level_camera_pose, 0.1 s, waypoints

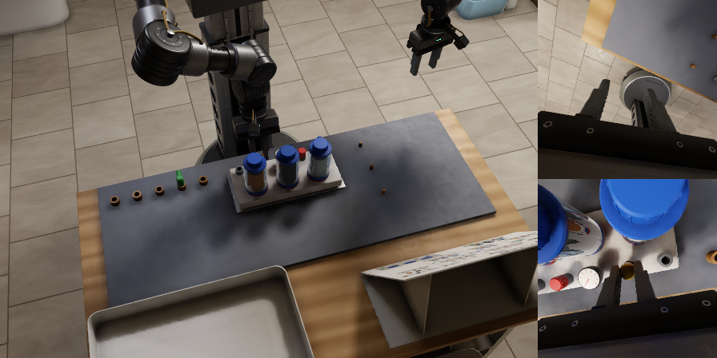R -51 1107 888, 8 95 -30, -96 -1 -27, 19. L 388 991 1094, 0 100 0, -89 0 -46, 50. Base. Camera 1200, -2 81 59, 100 3 0
R487777472508595470404499473019 L597748523500600500411500454050 B500500500

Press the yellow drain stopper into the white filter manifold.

R487783472507595470404499474000 L597748524500600500411500455050 B499500500
